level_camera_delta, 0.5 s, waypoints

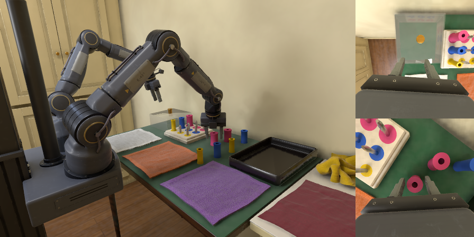R 149 368 981, 7 94 33, 98 0 -21, 54. L -138 234 1312, 22 97 14, 54 0 -84, 53. Base. Camera 412, -2 27 96, 100 7 0

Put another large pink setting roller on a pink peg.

R500501500500500500497 L500500500 B500500500
